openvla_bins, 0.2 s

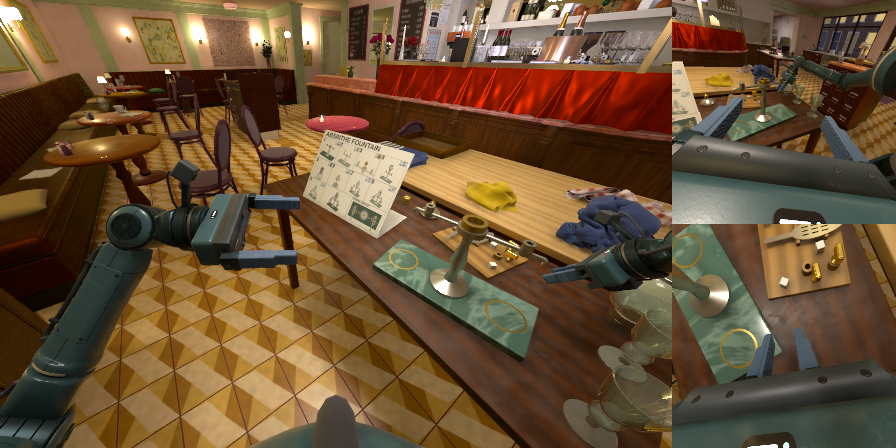R 499 117 522, -23 41 88, 89 -27 36, 28. L -70 5 355, 99 0 12, 9 67 -74, 110. Base. Head 0 36. Camera 1273, 0 -81 -59

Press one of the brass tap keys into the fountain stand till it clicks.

134 115 157 126 128 126 65 128 128 128 128 128 128 255 128 128 128 128 128
